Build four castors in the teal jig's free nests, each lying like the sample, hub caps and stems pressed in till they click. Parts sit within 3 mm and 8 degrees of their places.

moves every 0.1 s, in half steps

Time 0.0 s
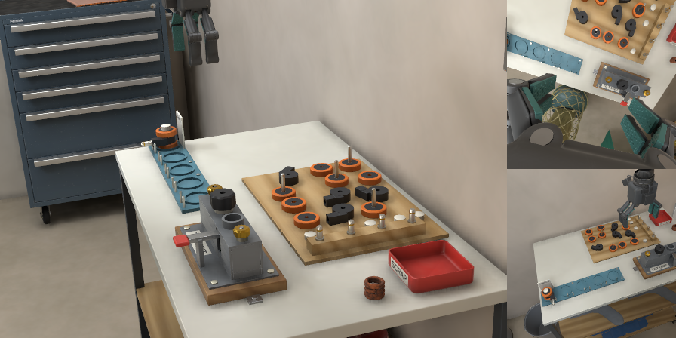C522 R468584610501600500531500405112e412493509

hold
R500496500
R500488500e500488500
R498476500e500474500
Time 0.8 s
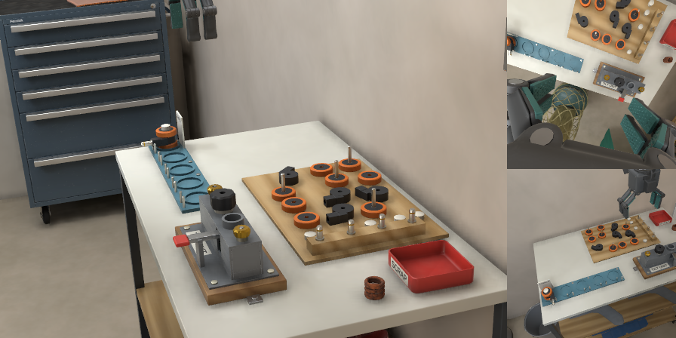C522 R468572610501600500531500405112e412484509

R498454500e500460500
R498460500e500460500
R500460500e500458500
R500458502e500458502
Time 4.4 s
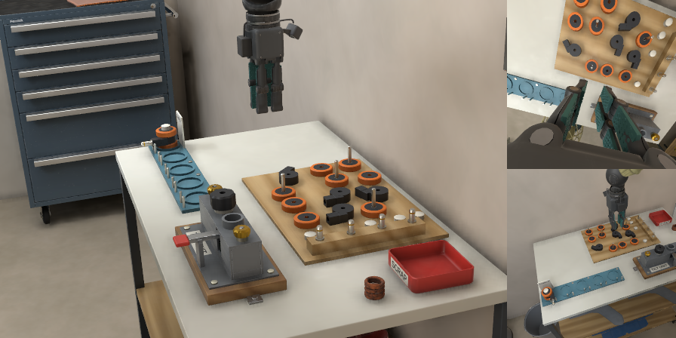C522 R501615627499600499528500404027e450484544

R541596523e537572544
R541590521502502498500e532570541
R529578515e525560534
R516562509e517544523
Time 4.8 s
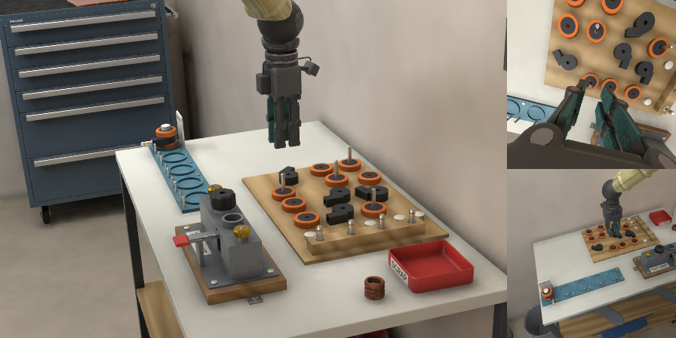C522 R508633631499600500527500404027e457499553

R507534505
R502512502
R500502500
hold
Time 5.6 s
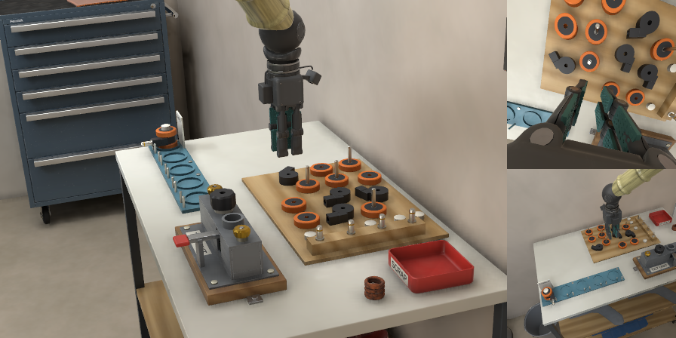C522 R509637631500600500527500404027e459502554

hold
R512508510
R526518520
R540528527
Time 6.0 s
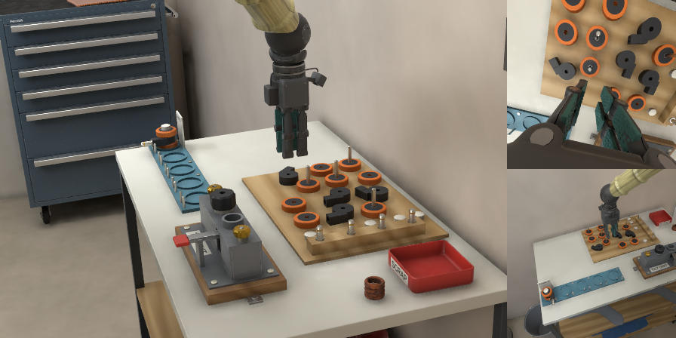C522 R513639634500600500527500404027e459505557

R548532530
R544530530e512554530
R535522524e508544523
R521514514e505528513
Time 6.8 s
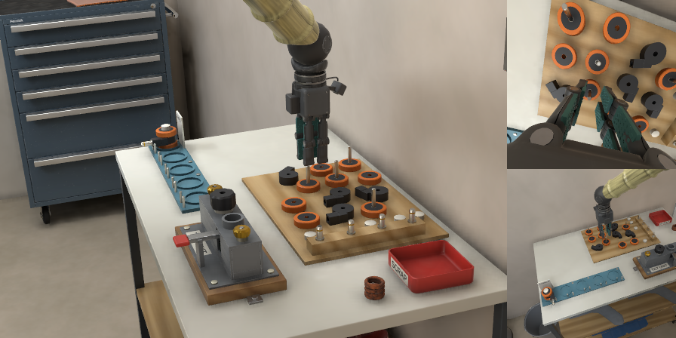C522 R522645640500600500527500404027e462518564

hold
R500500500
hold
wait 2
R502514502
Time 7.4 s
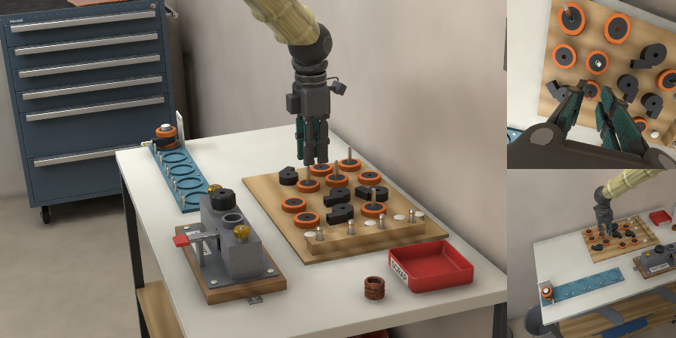C522 R523645640500600500528500404027e462518564

R505530503
R503538504
R500536502
R500526500
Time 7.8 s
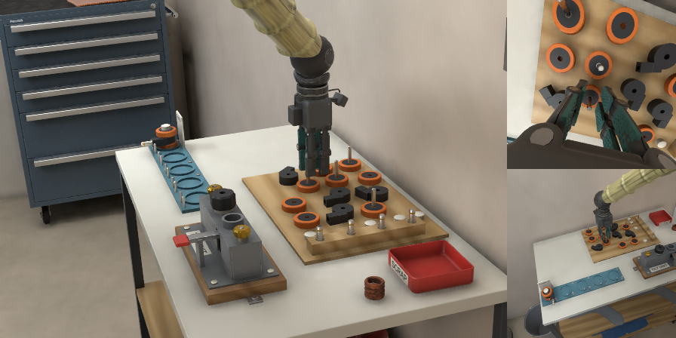C522 R523653641500600500528500404027e463523567

R500516498
R500508498
hold
hold
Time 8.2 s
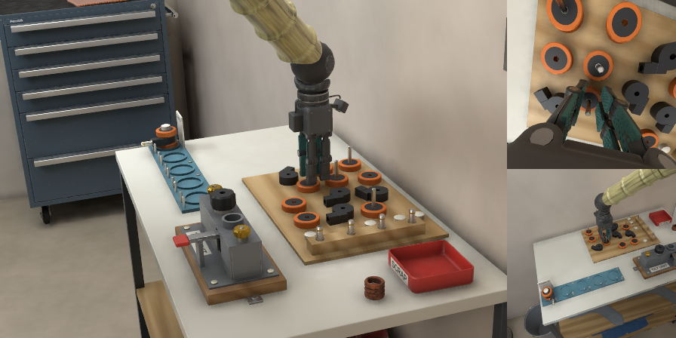C522 R524655640500600500527500404027e463525567

R498498502500500500474
hold
hold
hold
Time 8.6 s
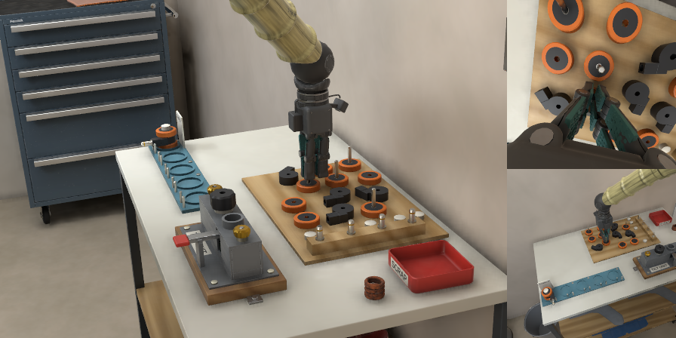C522 R523655641500600500527500404007e463525567

hold
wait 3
R498478500e498486490
R496456503e497474486
R488446510
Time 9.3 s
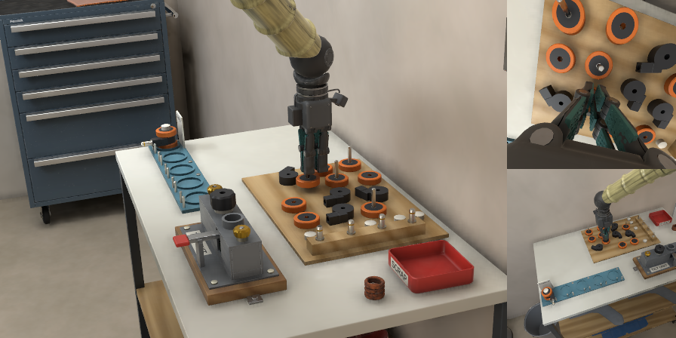C522 R523651641500600500527500404007e463522566

R473454521
R462470536
R454484545
R439494554e490480534
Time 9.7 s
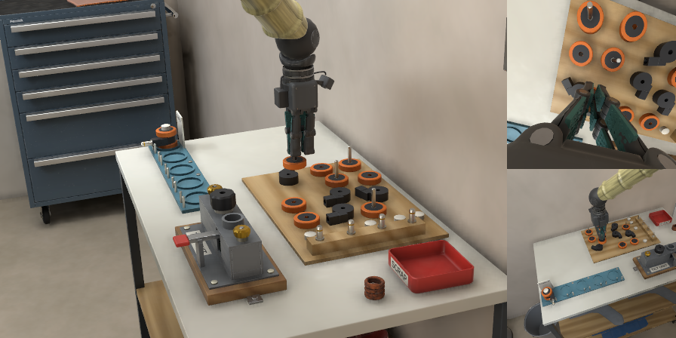C522 R515644648500600500527500404007e461514569

R428496562e487480541
R423496567e485478550
R422496570e484480554
R420498572e482482554
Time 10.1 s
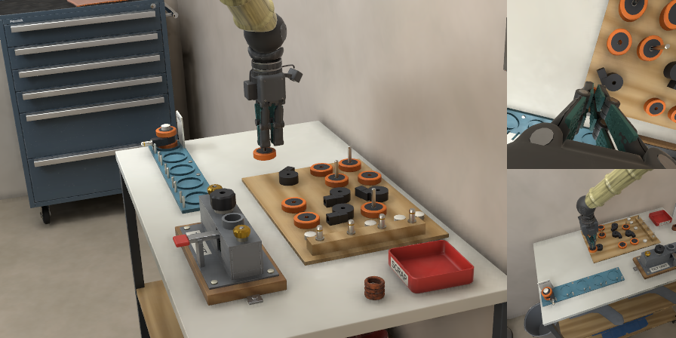C522 R501643660500600500527500404007e458509580

R422498570e480486557
R424496569e477484559
R421496568e476486557
R421496568e476490557
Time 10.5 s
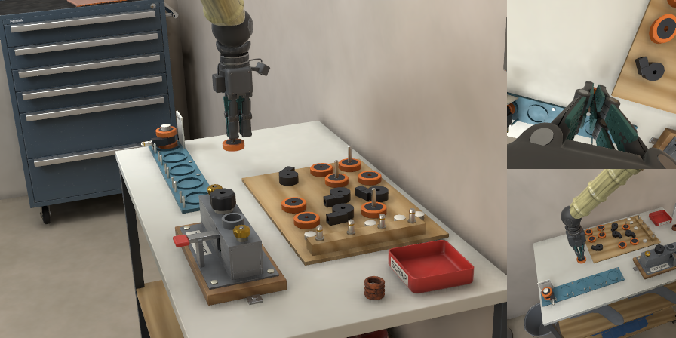C522 R482643677500600500527500404007e453506593

R424496569e474492558
R424498569e471492560
R425498565e470494559
R439498554e476496545
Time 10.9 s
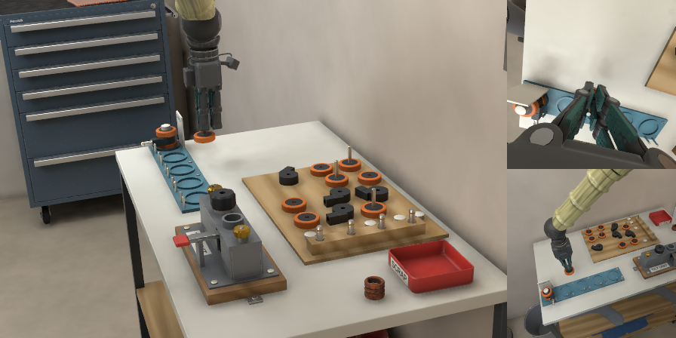C522 R468643691500600500527500404007e446504606

R453502541e481502538
R470516526e489510527
R483528515e495518519
R493522505e500514510
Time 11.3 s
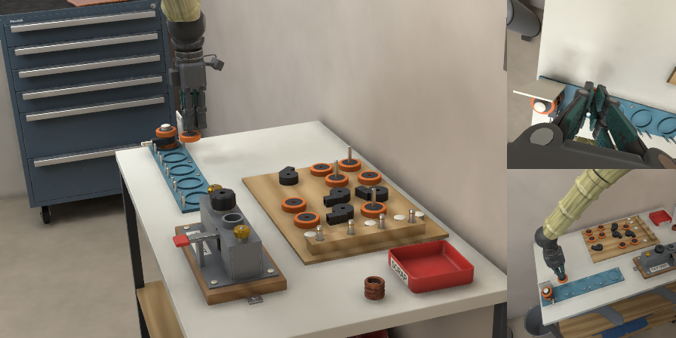C522 R458646699500600500527500404007e444506613

R496510501e501508504
R498502500
hold
hold
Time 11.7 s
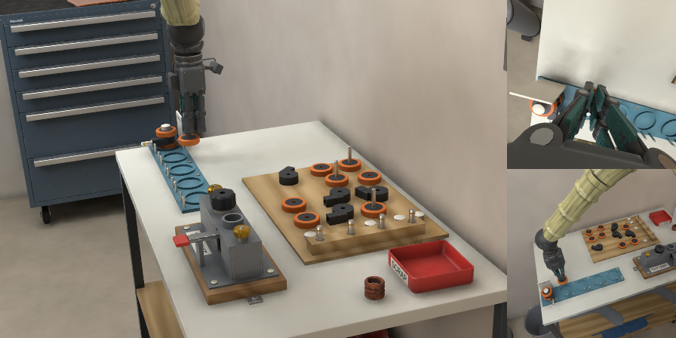C522 R458647699500600500528500404007e444507614

hold
hold
R485504495
R468508492
R461510489
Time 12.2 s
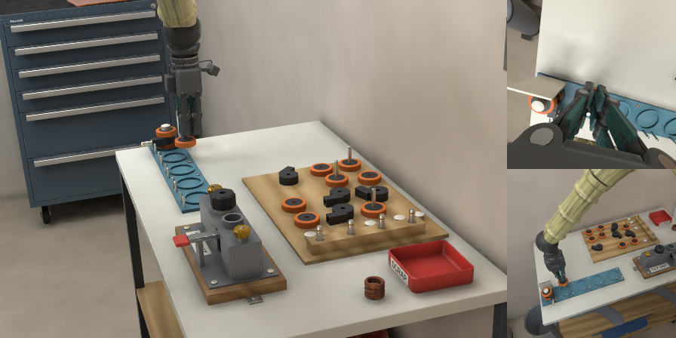C522 R455648698500600500527500404007e443506615

R466508490
R474512493
R485518497
R494522499e503514504
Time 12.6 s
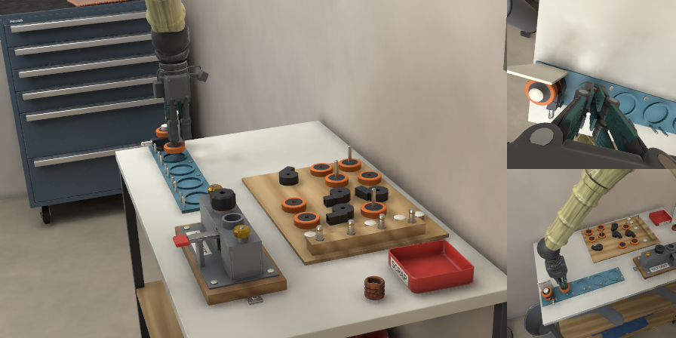C522 R449651697500600500528500404007e441505617

R498520500e505518503
R498518498e503514504
R500516498
R500510500
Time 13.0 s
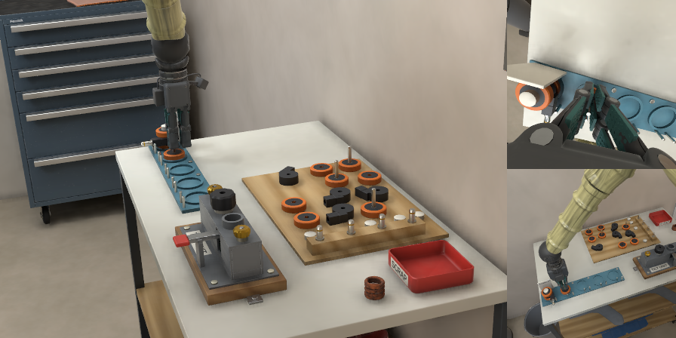C522 R449655697500600500527500404007e442508618

hold
hold
R500502500500500500518
hold
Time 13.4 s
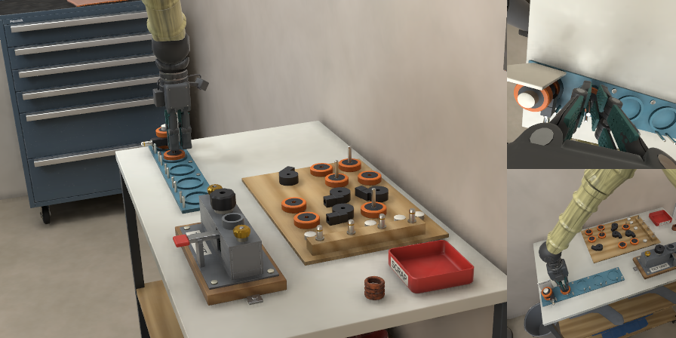C522 R449656697500600500527500404013e442509618

hold
R498500500
hold
hold
hold
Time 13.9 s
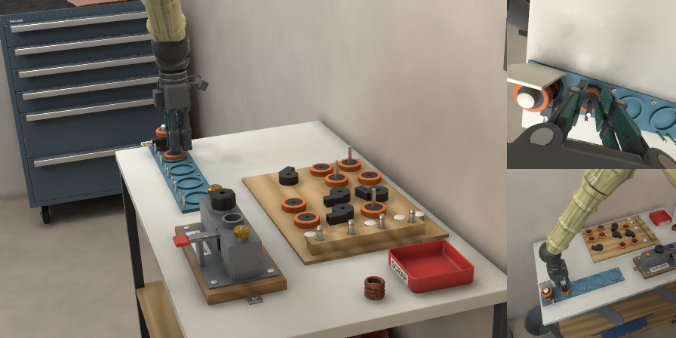C522 R449656697500600500527500404025e441509618

R500476500
R500452500
R500424500e495448474
R500408500e494440469
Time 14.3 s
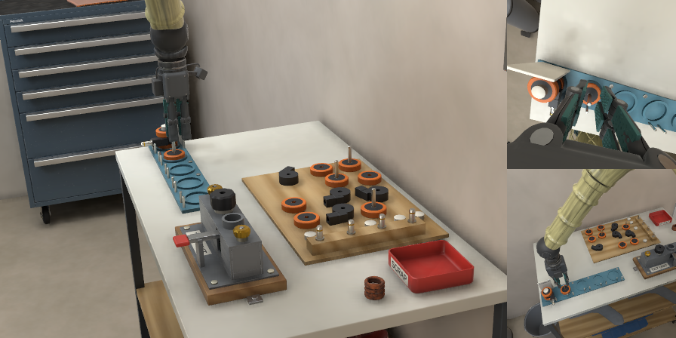C522 R449647697500600500527500404025e441502615

R502398502e491434465
R502398500500502500500e491438463
R506402499e493444461
R515410495e497454460
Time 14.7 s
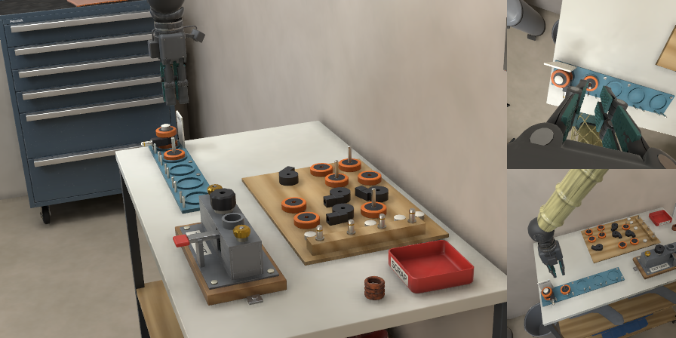C522 R449625697501600500527500404025e438488607

R537422491e504468458
R556438485e512482455
R574462480e521504459
R585482478e526518465
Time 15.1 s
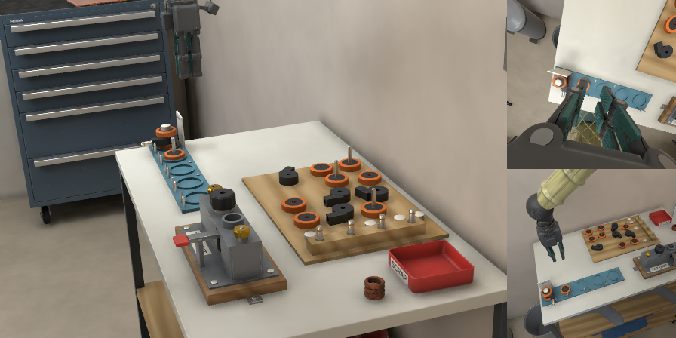C522 R460611693500600500527500404025e441483598

R595496476e531530468
R599502473e529534472
R601502473e528534474
R599502473e526536477
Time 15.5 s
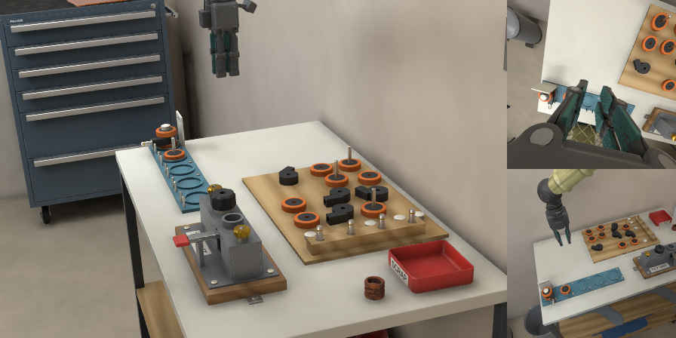C522 R481610688499600500527500404025e447491591

R600502471e524536477
R598504467e523538479
R595502464e521534480
R593502456e520532474
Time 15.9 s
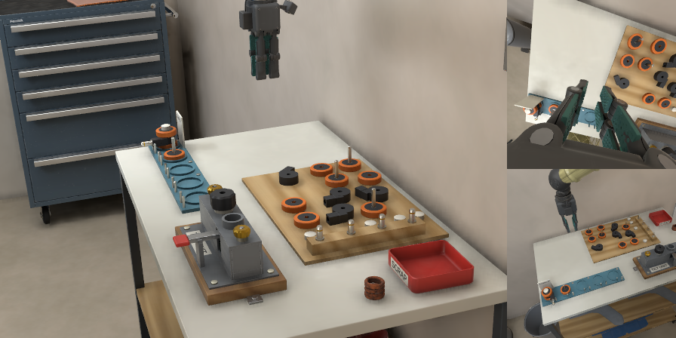C522 R501611681499600500527500404025e452499586

R588502449e520530474
R585502441e518528468
R580502436e518526464
R572504429e517522460
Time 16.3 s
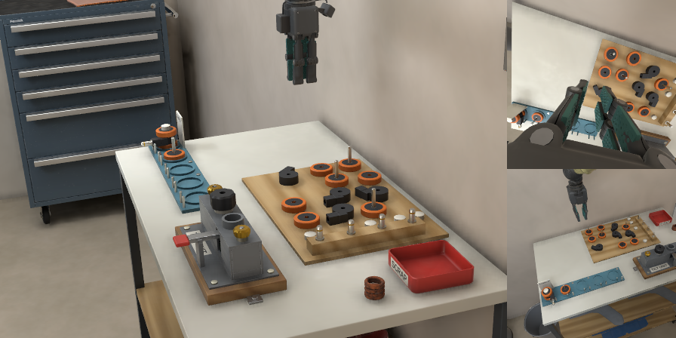C522 R522611668499600500527500404025e457506579

R563504425e514516457
R553510425e512514457
R546526430e513522463
R538546442e513532473
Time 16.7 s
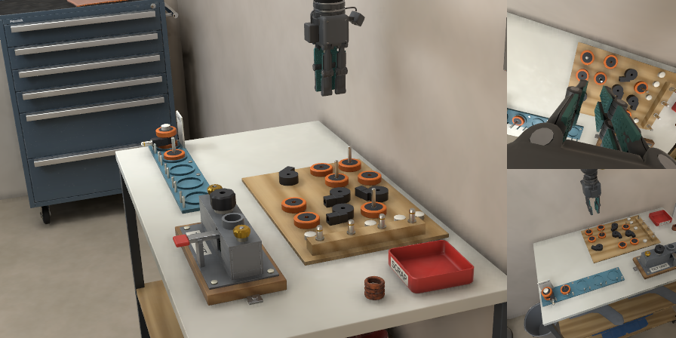C522 R535614651500600500527500404025e460510570

R525566461e512540486
R514582477e512550498
R504590491e510554508
R500592498e511560514
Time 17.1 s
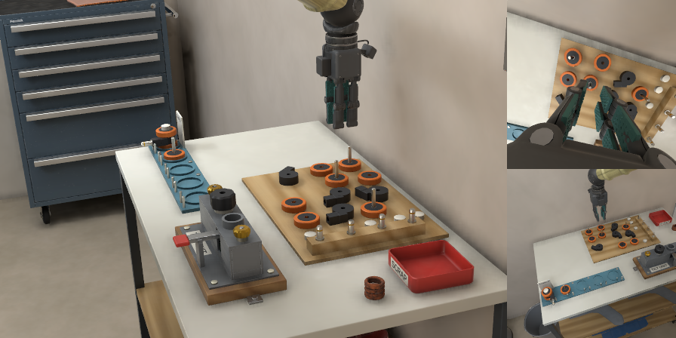C522 R539631645500600500527500404025e462521569

R498582502
R498566500
R500536500
R498512500
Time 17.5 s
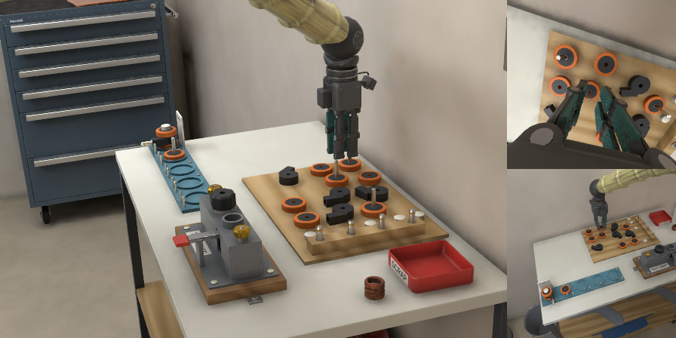C522 R539645645500600500527500404025e463530572

hold
R498500500
hold
hold
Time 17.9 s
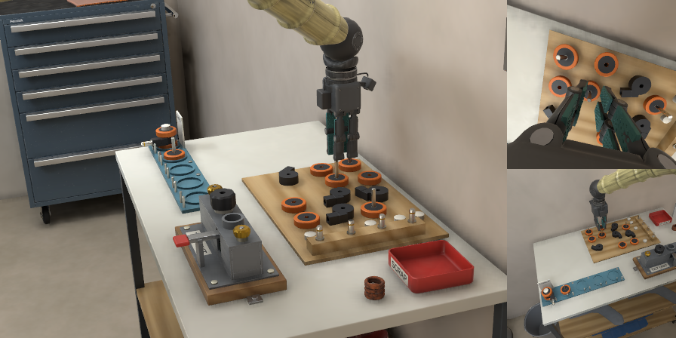C522 R539646645500600500527500404025e463530572

R500500500
hold
hold
R500516502
R503532504500498500500
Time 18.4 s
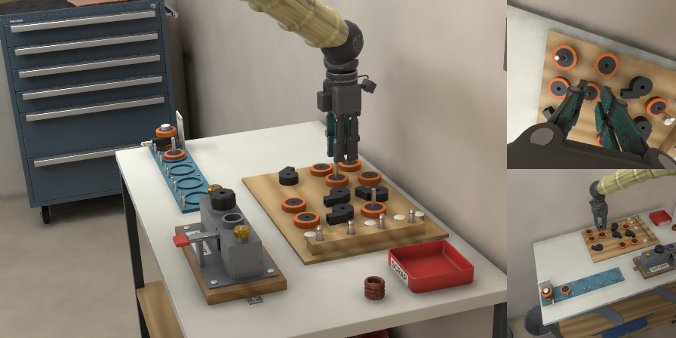C522 R539648645500600500527500404025e463531572

R502538502
R502532502
R498524500
R498514500
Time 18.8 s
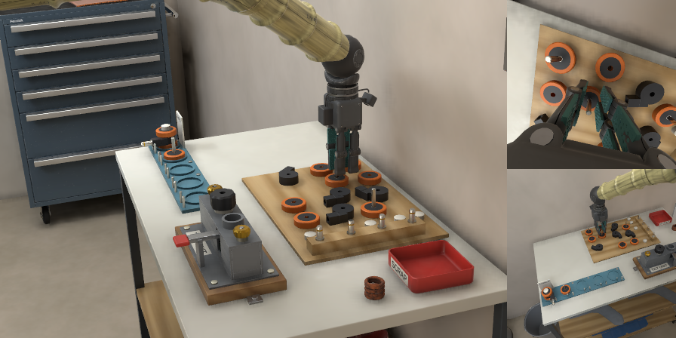C522 R539654646500600500528500404025e463537574

R500506500
hold
hold
R500498498500500500475
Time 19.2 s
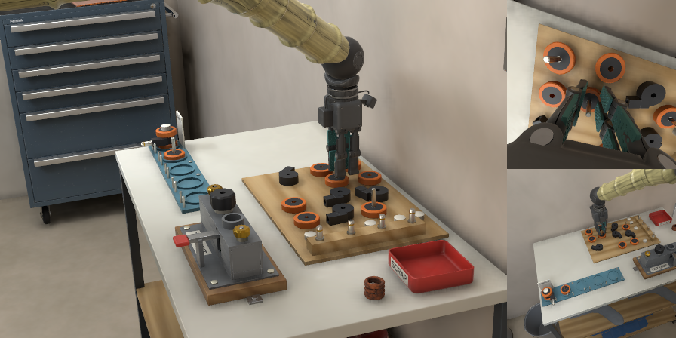C522 R539655646500600500528500404025e463538575

hold
R498500500
hold
hold
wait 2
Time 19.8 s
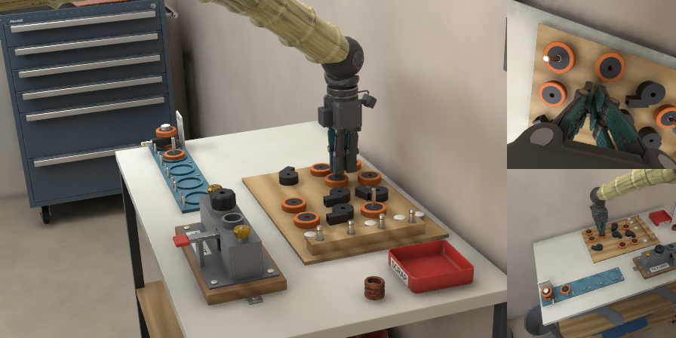C522 R539655646500600500528500404007e463537574

hold
R498476502
R496454503e500468488
R483444507e500456488
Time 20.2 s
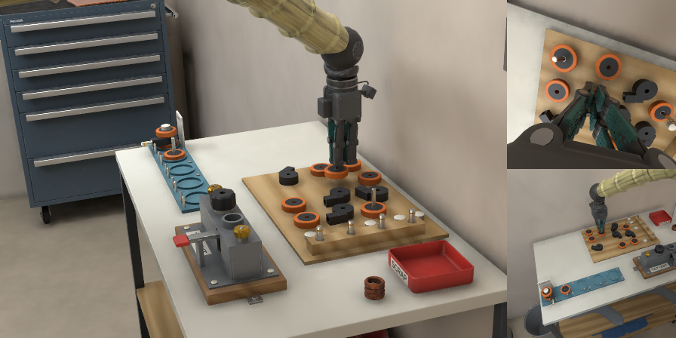C522 R538649646500600500527500404007e463534573

R462454515e496452491
R448468524e495452497
R434488529e493458503
R420496538e492460510
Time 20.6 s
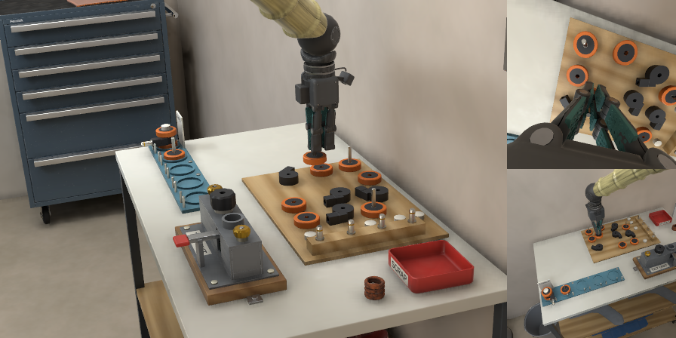C522 R526644651500600500528500404007e462523572

R406498542e488458514
R401496545e486456525
R399498546e485460529
R399498546e484462532
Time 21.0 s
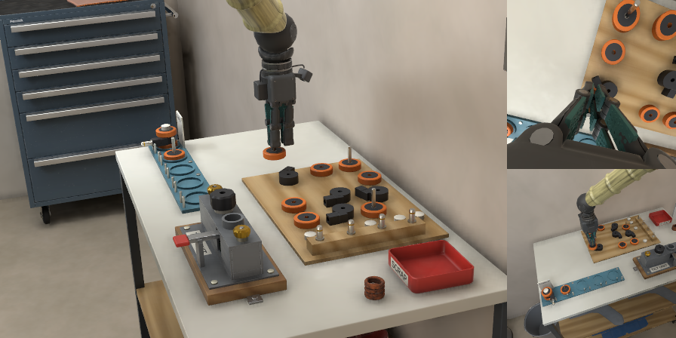C522 R504644661500600500528500404007e459513577

R398498544e482464534
R400496543e479466541
R401498545e478470545
R403496545e476470547
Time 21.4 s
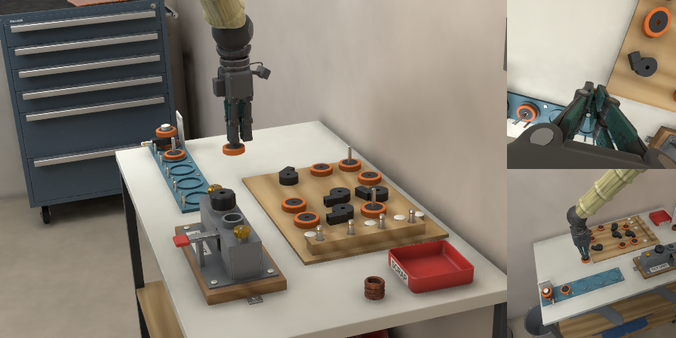C522 R482643671500600500527500404007e455505586

R406496542e474472548
R419498536e478480543
R434504529e482488534
R459514520e491502526
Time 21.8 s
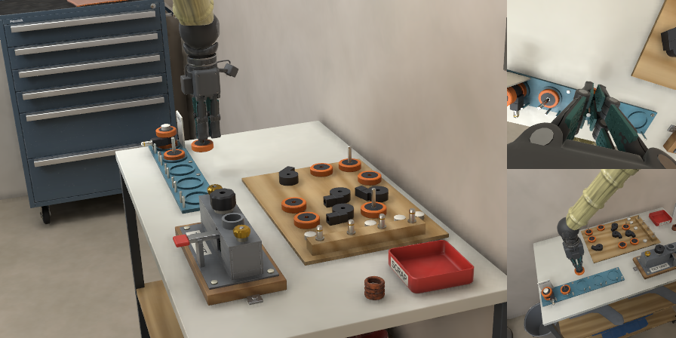C522 R466644678500600500528500404007e449500596

R478528510e498514521
R489524504e500514512
R496510501e501506504
R500502500e500502500
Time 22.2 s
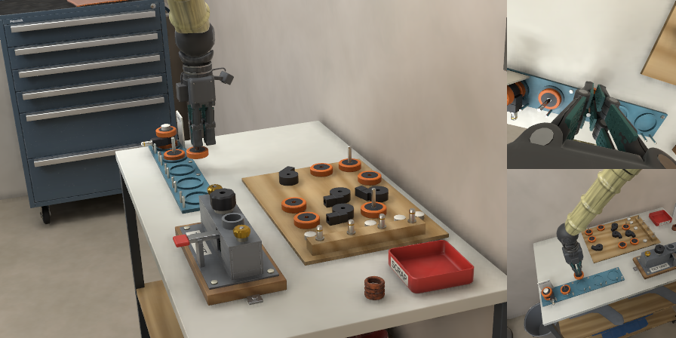C522 R464648679500600500528500404007e449503599

R500500500e500500500
Re500502500
hold
hold
hold
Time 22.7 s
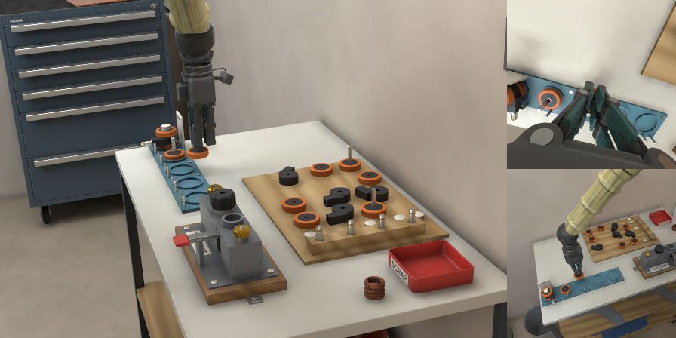C522 R464648679500600500528500404007e449503599

hold
R485502495
R468506490
R461506489
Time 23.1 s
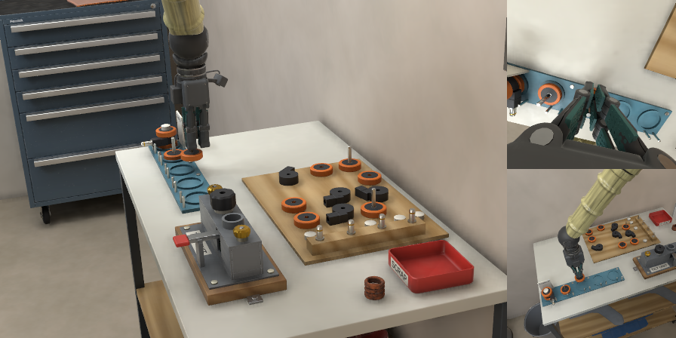C522 R460649678500600500528500404007e448501600

R463504489e492486510
R472510491e496496509
R483518495e498504509
R492520500e500512508
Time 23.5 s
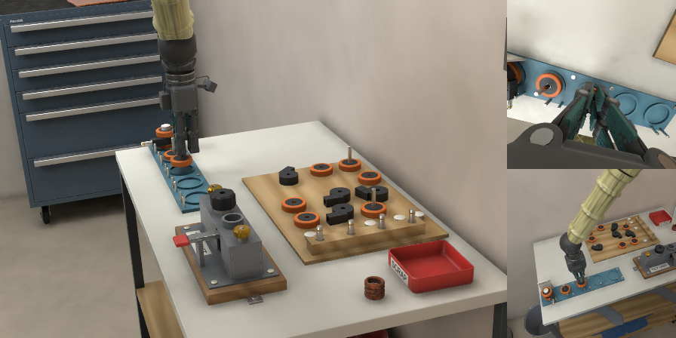C522 R454652676500600500528500404007e447500603

R496520501e501514508
R500518500e503514506
R500516500e503512506
R500510500
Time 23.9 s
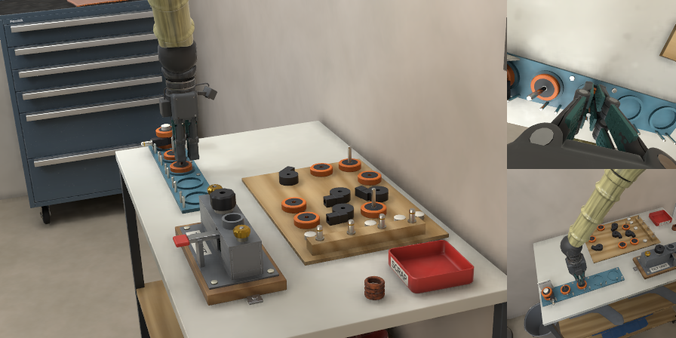C522 R454656677500600500528500404007e447503604

hold
hold
R500502498500502500518
hold
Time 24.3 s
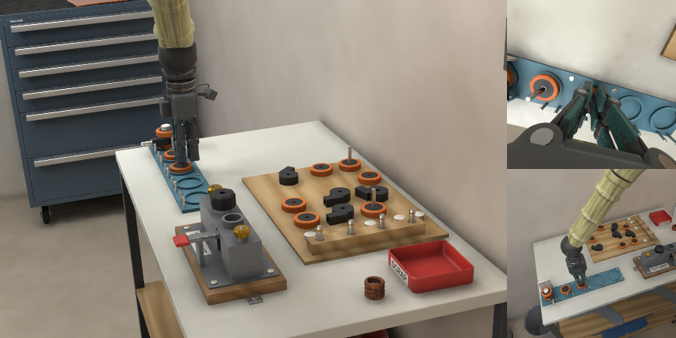C522 R454656676500600500527500404019e447503604

R500500500
hold
hold
hold
R500478500
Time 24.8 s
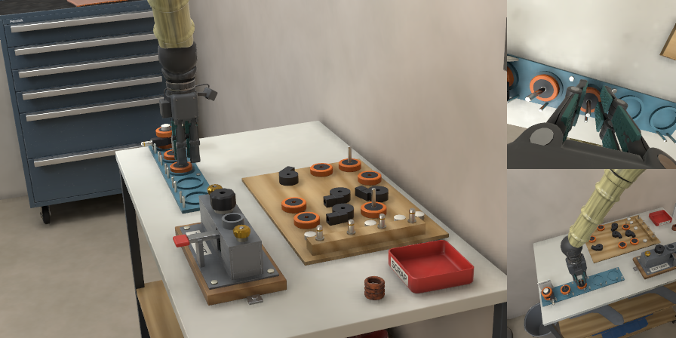C522 R454655676500600500527500404025e447503604

R500452500
R500426500e492450471
R498408500e491444463
R500400500e488438458
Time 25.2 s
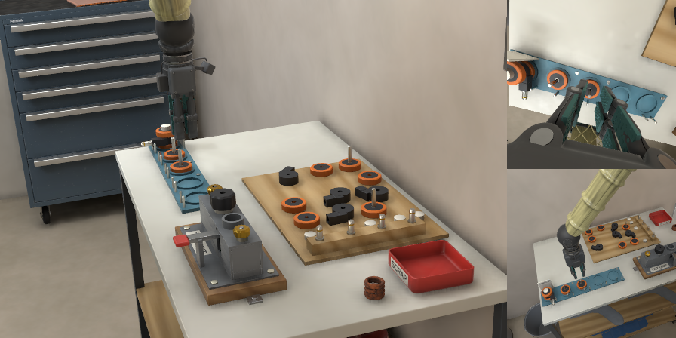C522 R454638676500600500527500404025e445493599

R502400500e488440456
R506402499e488446456
R516410497e491456455
R534426487e501472451
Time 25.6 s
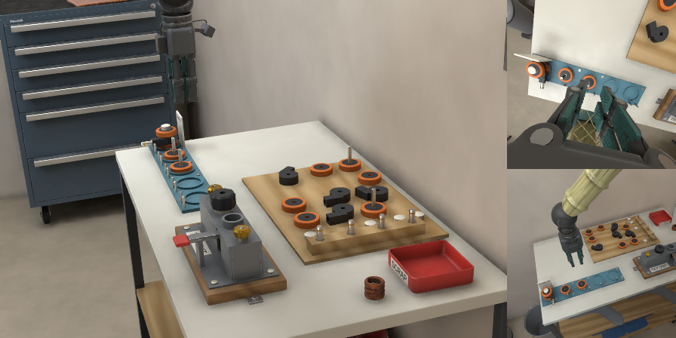C522 R457618676500600500527500404025e442481589

R555444479e509486449
R572472472e518506454
R582492470e525522459
R589506467e528532464
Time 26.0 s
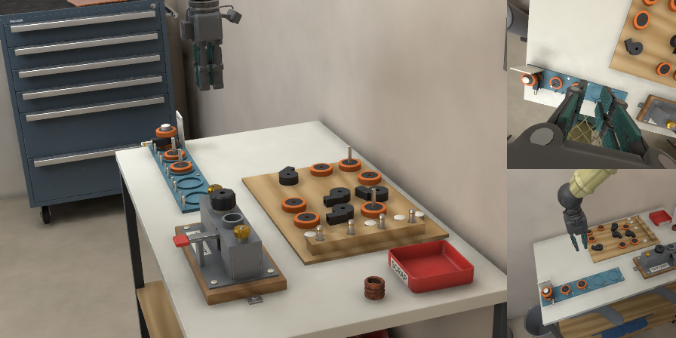C522 R473612669500600500527500404025e446481579

R593514466e527536469
R595516464e527538469
R597516463e527542470
R597514463e523540473
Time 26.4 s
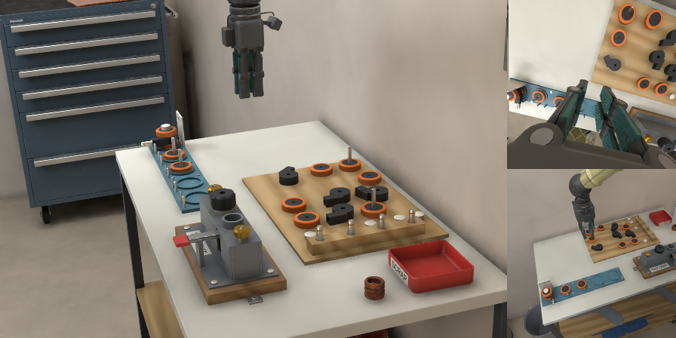C522 R494615661499600500527500404025e452490572

R593514464e522542477
R594514460e520540478
R590516457e518540478
R588518447e520542474
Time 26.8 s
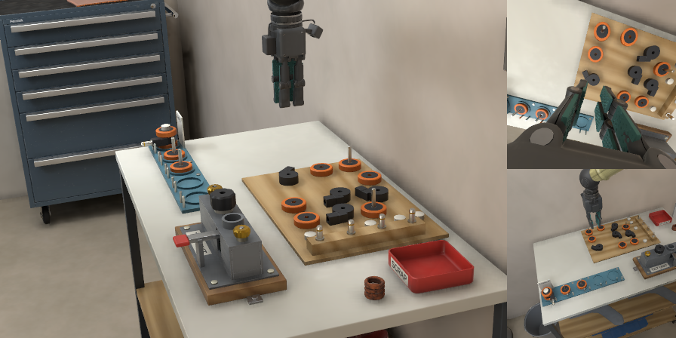C522 R512618653499600500527500404025e457499566

R585518443e517540472
R580518438e515536471
R575518433e514536469
R570518428e512534465
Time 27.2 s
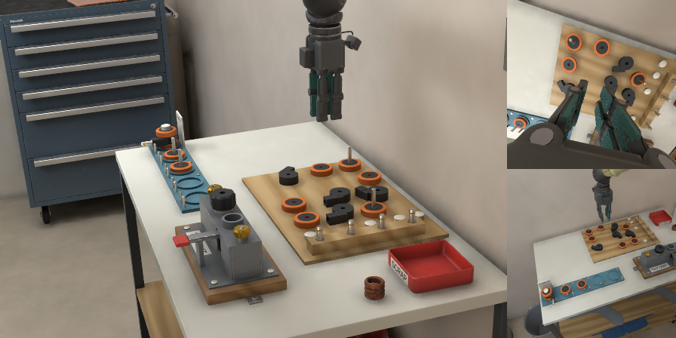C522 R532622637499600500527500404025e460508560

R565522423e511534463
R562522419e509532462
R557522416e507528462
R548524422e507532462
